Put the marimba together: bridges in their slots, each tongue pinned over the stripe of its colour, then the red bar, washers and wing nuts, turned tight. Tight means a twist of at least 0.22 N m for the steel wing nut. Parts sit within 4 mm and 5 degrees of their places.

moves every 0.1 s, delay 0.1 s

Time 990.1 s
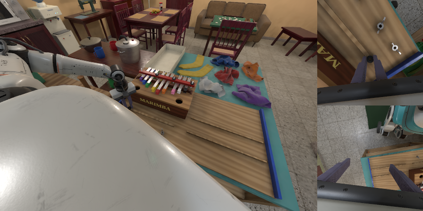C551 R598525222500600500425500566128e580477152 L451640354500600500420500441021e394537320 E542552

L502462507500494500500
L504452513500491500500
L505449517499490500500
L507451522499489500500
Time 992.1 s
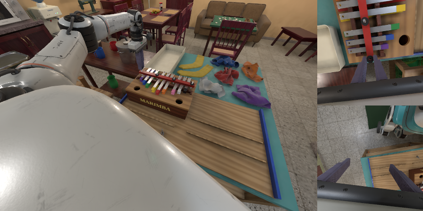C551 R598525222500600500425500566128e580478152 L469602412500600500461500408021e438531344 E542552

L499501500
L499503500
L500505500
L500506500
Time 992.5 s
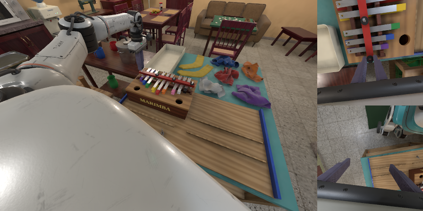C551 R598525222500600500425500566128e580478152 L469604412500600500461500408021e438531344 E542552

L500506501
L500505501
L500505500
L500506500
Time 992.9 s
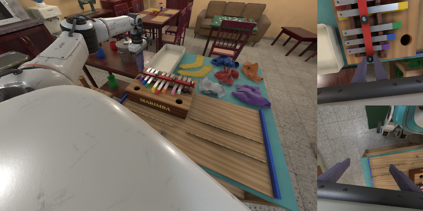C551 R598525222500600500425500566128e580478152 L469606412500600500461500408021e438532344 E542552

L500506500
L500504500
hold
hold
L500502500500500500510
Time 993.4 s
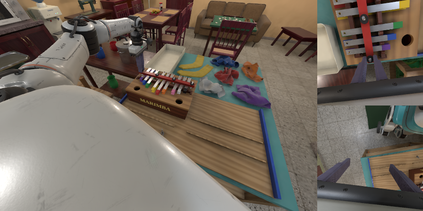C551 R598525222500600500425500566128e580478152 L469608412500600500461500408021e439533344 E542552

L500502500500500500509
hold
L500501500
hold
hold
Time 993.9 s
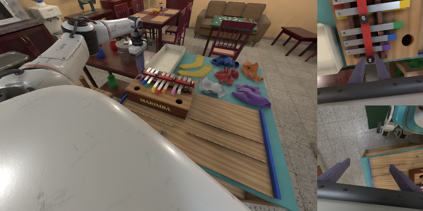C551 R598525222500600500425500566128e580478151 L469608412500600500461500408031e438533344 E542552

hold
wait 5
L500499500
hold
hold
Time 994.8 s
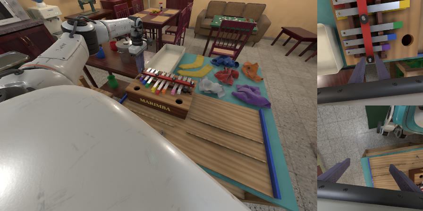C551 R598525222500600500425500566128e580478152 L469608412500600500461500408030e438533344 E542552

hold
L501489498
L502479494500501500504
L505480480500504500500
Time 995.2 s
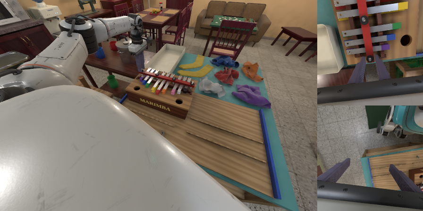C551 R598525222500600500425500566128e580478151 L469605411500600500461500408030e438532343 E542552

L509488465500508500500e467489491
L509493455500510500500
L510495449499511500500
L509501447499511500500
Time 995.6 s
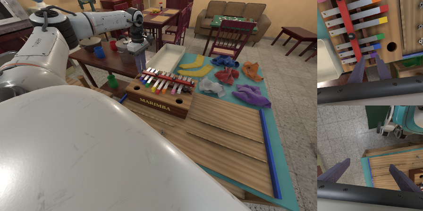C551 R598525222500600500425500566128e580478152 L473599396500600501450501413034e425528340 E542552

L506511447499512500500
L503518447499512500500
L502521448498511500500
L502523449498511500500
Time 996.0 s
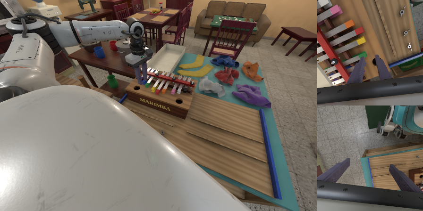C551 R598525222500600500425500566128e580478152 L475604372500600501436501424034e412530334 E542552

L502524449499512500500
L503523450499512499500
L503523450499512499500
L502523450499511500500
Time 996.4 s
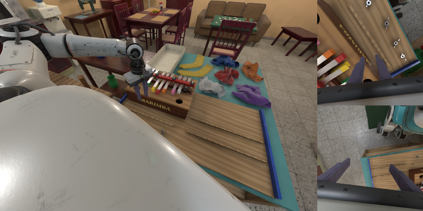C551 R598525222500600500425500566128e580478152 L477614350500600501423501436034e406533330 E542552

L502523450499511500500
L502523451499511500500
L502523452499511500500e508502507
L502521459499510500500e511501508
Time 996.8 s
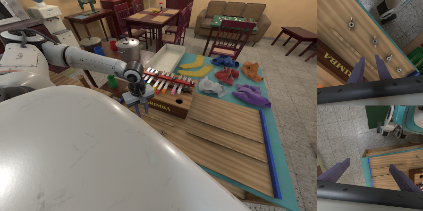C551 R598525222500600500425500566128e580478152 L478624328500600500413500450034e405536329 E542552

L502518471500507500500
L500512483500504500500
L500505494
hold
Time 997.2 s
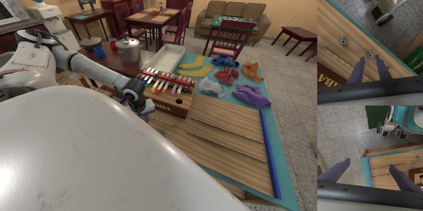C551 R598525222500600500425500566128e580478152 L478631317500600500409500459034e410537333 E542552

hold
hold
hold
L499511501
L498523502
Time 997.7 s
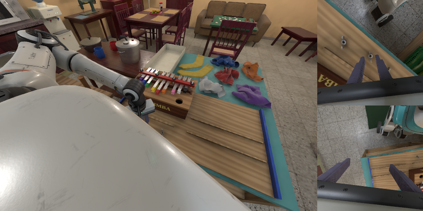C551 R598525222500600500425500566128e580478152 L478632317500600500409500459034e410537333 E542552

L499526502
L500523501
L500513499
L500504499
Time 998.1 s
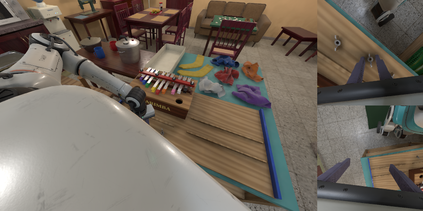C551 R598525222500600500425500566128e580478152 L478642318500600500409500459034e413540335 E542552

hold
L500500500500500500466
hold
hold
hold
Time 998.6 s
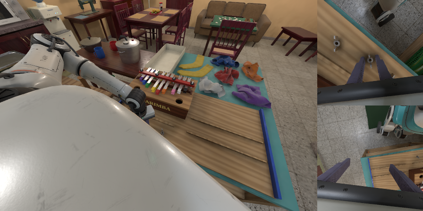C551 R598525222500600500425500566128e580478152 L478643318500600500409500459028e414540335 E542552

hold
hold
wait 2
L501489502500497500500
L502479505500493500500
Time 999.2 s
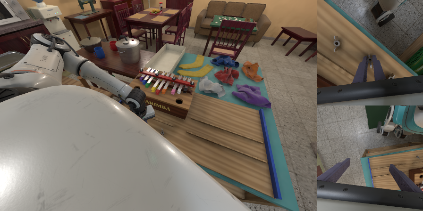C551 R598525222500600500425500566128e580478152 L478642318500600500409500458017e414540335 E542552

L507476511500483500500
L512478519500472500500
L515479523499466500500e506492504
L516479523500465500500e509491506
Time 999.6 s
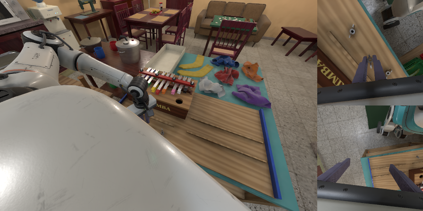C551 R598525222500600500425500566128e580478152 L482632324500600500427500432018e412538334 E542552

L515478523500466500500e508493505
L515479522500466500500e508494504
L514479522500465500500e508493504
L515479523501465500500
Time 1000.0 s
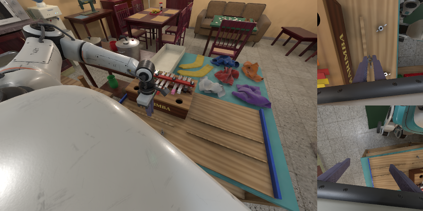C551 R598525222500600500425500566128e580478152 L488622334500600499472499404017e416534336 E542552

L515479523501466500500
L515479523500466500500
L515480524500465500500
L516482524500465500500
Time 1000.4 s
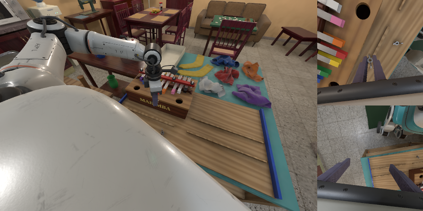C551 R598524222500600500425500566128e580477152 L495612344500600499525499403017e420531338 E542552

L516484525500466500500
L516486525501466500500e517491505
L517487526501465500500
L518488527500465500500
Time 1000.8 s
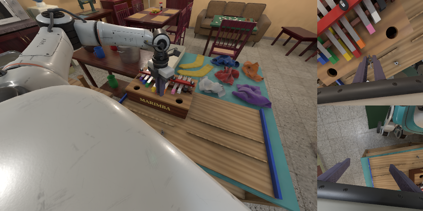C551 R598524222500600500425500566128e580477152 L502605355500600500571500430017e428528341 E542552

L518491527500466500500
L518493527501466500500
L518494528501465500500
L518495528501465500500
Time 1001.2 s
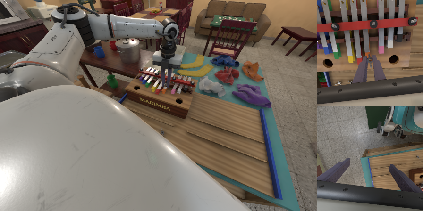C551 R598524222500600500425500566128e580477152 L510601367500600499597500476017e438526343 E542552

L518495529501466500500
L519496529500466500500e531496501
L519497528500466500500
L518499527501467500500
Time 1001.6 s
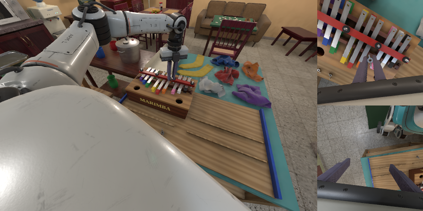C551 R598525222500600500425500566128e580478152 L518600380500600499596500528017e451526344 E542552

L514503522501474500500
L509505516501482500500
L504503508501491500500
L501501502
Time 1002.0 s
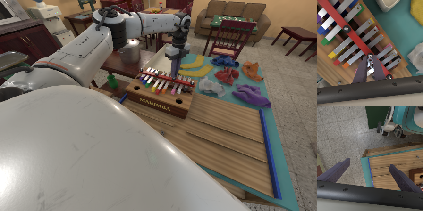C551 R598525222500600500425500566128e580478152 L524601388500600499580500560017e463527343 E542552

L500500500501500500500
hold
hold
L499502501
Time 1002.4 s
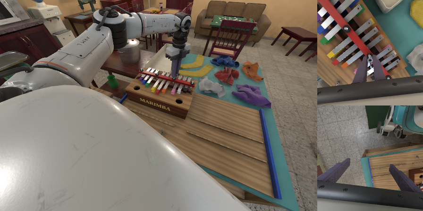C551 R598525222500600500425500566128e580478152 L524601389500600500580500560017e464528343 E542552

L499504502
L500506501
L500506500
L500506500
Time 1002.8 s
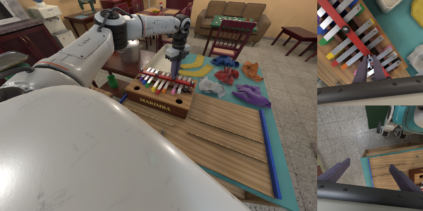C551 R598525222500600500425500566128e580478152 L524603389500600500580500560017e464528343 E542552

L500506500
hold
hold
hold
L500502501500522500500
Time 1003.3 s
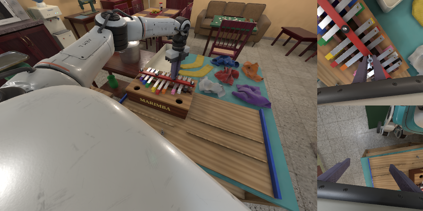C551 R598525222500600500425500566128e580478152 L523604389500600500580500560017e464529344 E542552

L500502501500544500500
L500502501500552500500
L500502501500549500539
L500502501500531500500
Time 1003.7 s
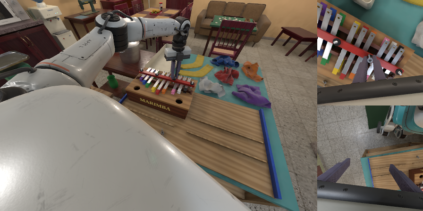C551 R598525222500600500425500566128e580478152 L523605389500600500599500513017e464530344 E542552

hold
L500502501500502500500
hold
hold
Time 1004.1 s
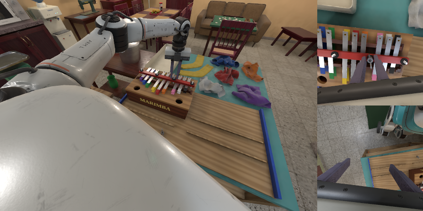C551 R598525222500600500425500566128e580478152 L523605389500600500599500485036e464530344 E542552

hold
hold
hold
hold
L500493508
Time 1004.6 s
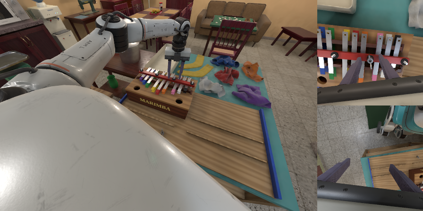C551 R598525222500600500425500566128e580478152 L523605389500600500599500485056e464531344 E542552

L498487516
L494490513
L490497502
L490500483500499500500
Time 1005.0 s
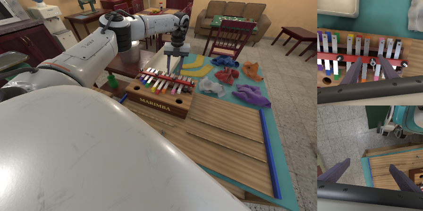C551 R598525222500600500425500566128e580478152 L522601394500600500599500485056e467530343 E542552

L491501468500498500500
L482500474500498500500
L472500490500497500500
L476501510499497500500
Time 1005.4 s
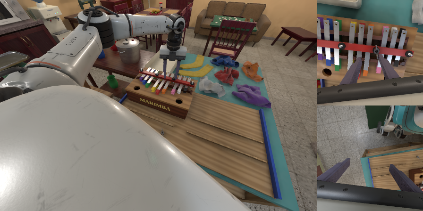C551 R598525222500600500425500566128e580478152 L515601384501600501599499488056e453528345 E542552

L485501524499497501500
L499501529
L511501527500497500500
L523501513501497500500
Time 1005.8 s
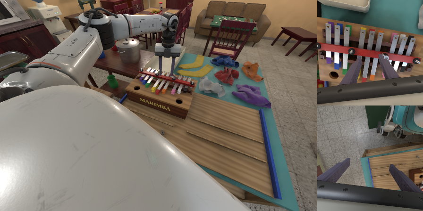C551 R598525222500600500425500566128e580478152 L511602393500600499600500491056e453529345 E542552

L529501495501497500500
L520500475501497500500e499493500
L505500463501498500500
L486500469500498499500
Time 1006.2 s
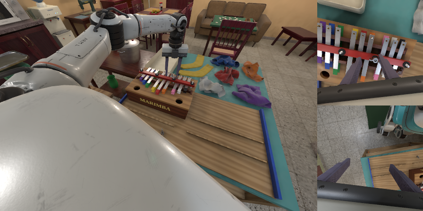C551 R598525222500600500425500566128e580477151 L520602389500600500600500496056e461528344 E542552

L473500486499498499500
L474501507499497500500
L482501522499497501500
L496501528499497501500
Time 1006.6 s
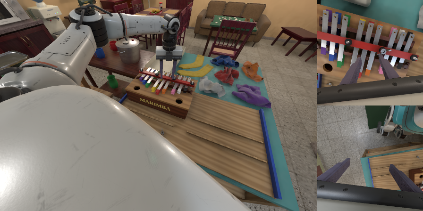C551 R598525222500600500425500566128e580478152 L511602386501600500600499500056e448527344 E542552

L509501527
L522501515500498500500
L529500498501497500500
L522500478501497500500
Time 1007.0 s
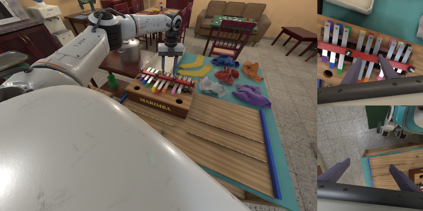C551 R598525222500600500425500566128e580478152 L516602394500600499600500503055e459529344 E542552

L509500463501498499500
L489500467500498499500
L474500484500497499500
L474501505499497500500
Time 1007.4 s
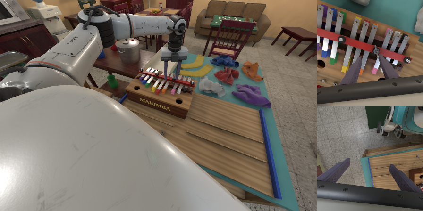C551 R598525222500600500425500566128e580478152 L516602383500600501600500507056e453527345 E542552

L480501520499498501500
L493501528499498500500
L505500529500497500500
L520500517500497501500
